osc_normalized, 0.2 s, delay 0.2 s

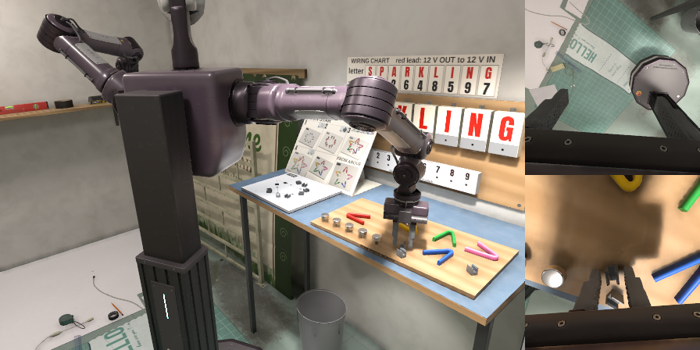R 178 -585 38, -1 0 -100, 1 -100 0, 29. L 327 463 331, 0 0 -100, 0 -100 0, 110. Base. Camera -777 -601 571, 86 40 -33, 40 -91 -5

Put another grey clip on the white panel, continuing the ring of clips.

[0.000, 0.000, 0.000, 0.000, 0.000, 0.000, 1.00, 0.000, 0.000, 0.000, 0.000, 0.000, 0.000, -1.00, 0.000, 0.000, 0.000]
